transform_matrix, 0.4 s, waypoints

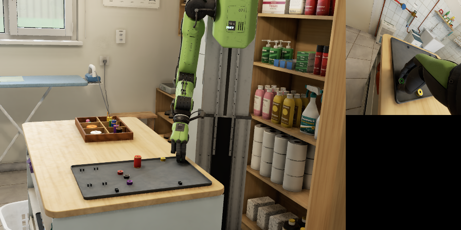R 414 -194 20, 3 0 -100, 100 -9 3, 15, tips 15 29 124, 24 59 126, 6 59 125, -10 40 66. Base. Camera 1972 -165 574, -97 -4 -24, -6 100 5
matrix: 0.089 0.996 0.026 0.414 0.996 -0.089 -0.003 -0.194 -0.001 0.027 -1.000 0.020; gripper: 0.015; thumb: 0.015 0.029 0.124; index: 0.024 0.059 0.126; middle: 0.006 0.059 0.125; ring: -0.010 0.040 0.066
base: 0.000 0.000 0.000

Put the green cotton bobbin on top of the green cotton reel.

matrix: 0.098 0.995 0.035 0.414 0.995 -0.098 -0.002 -0.194 0.001 0.035 -0.999 0.069; gripper: 0.001; thumb: 0.015 0.036 0.122; index: 0.023 0.055 0.124; middle: 0.006 0.057 0.125; ring: -0.010 0.040 0.060
